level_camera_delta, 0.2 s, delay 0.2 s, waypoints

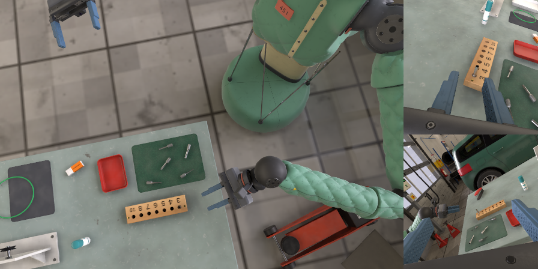R -337 739 442, 30 7 -95, -90 35 -26, 110. L 19 933 2, -81 46 -37, -40 2 92, 34. Camera 1066, 0 98 21, 100 0 0

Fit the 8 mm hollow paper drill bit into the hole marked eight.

R501500500500500500500 L455552502501500499500
